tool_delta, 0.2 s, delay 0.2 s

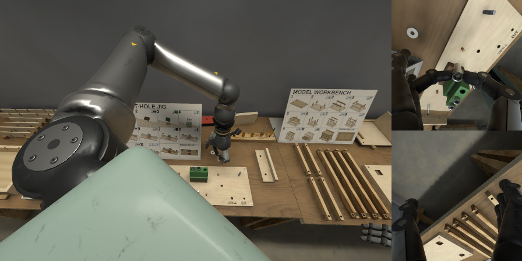R 630 612 -16, 0 100 0, -75 0 66, 126, tips 0 -75 145, 23 74 147, 0 74 147, -23 74 147. L 100 601 310, 0 98 -22, 39 -20 -90, 13, tips 0 17 129, 23 -78 145, 0 -14 130, -23 -78 145. Base. Head 42 53. Camera 733, 0 80 61, 100 0 0

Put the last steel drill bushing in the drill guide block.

R500500500t500500500i500500500m500500500r500500500 L432519491496498509487t500496499i500500500m500505497r500500500 B500500500 E500500
